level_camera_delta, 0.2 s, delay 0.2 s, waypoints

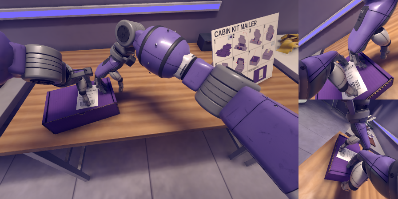R -147 358 362, 5 100 -2, -100 5 -4, 47, tips 15 15 124, 21 78 126, 4 77 125, -12 79 122. L -234 358 340, 4 100 0, 26 -1 -97, 83, tips 15 0 125, 21 -95 125, 5 -100 123, -13 -94 122. Base. Head 0 49. Camera 450, 0 76 65, 100 0 0

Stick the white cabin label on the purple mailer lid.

R500510500498500497509t500501500i501499500m501517503r500500500 L499505500498500499499t500500500i500501500m500502503r500500500 B500500500 E500500
